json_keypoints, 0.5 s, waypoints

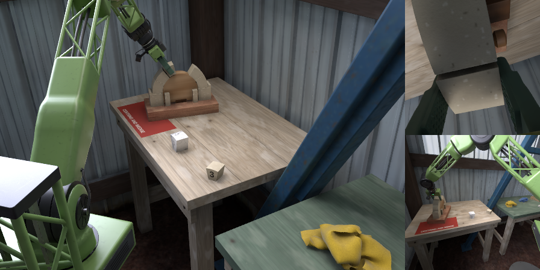R 1039 108 195, 28 -46 -84, 85 53 0, 50. Base. Camera -512 -571 815, 82 29 -49, 31 -95 -4
{"arm": {"points": [1005.1, 162.9, 296.1, 1009.3, 89.8, 194.9, 1068.5, 126.7, 194.7]}, "base": [0.0, 0.0, 0.000]}

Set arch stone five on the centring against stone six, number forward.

{"arm": {"points": [1004.2, 163.5, 292.1, 1013.0, 93.2, 190.8, 1063.2, 124.5, 190.7]}}
